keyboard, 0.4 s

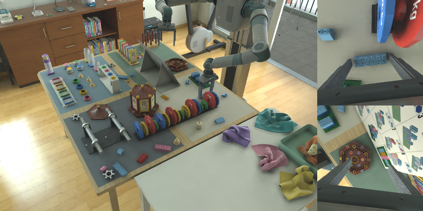R 62 1008 1999, 0 100 0, -100 0 7, 112. L 349 1223 1608, 1 100 0, -77 1 -64, 112. Base. Camera 2024, 0 64 77, 100 0 0

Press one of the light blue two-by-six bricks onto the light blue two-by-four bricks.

L> x28
